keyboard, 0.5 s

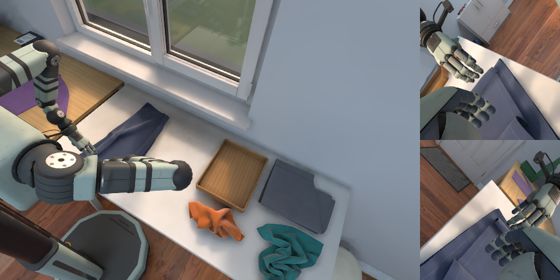R -377 963 503, -2 100 2, -80 -3 60, 58, tips 13 4 105, 18 75 106, 3 75 105, -11 75 103. L -509 964 617, 4 100 -1, -84 4 54, 52, tips 12 -7 104, 18 -72 105, 3 -72 105, -11 -72 102. Base. Camera 1028, 5 80 60, 100 -7 0

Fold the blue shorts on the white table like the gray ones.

R> d6 f21 q1 thumb 0 -1 0 L> d9 f21 s4 q1 z2
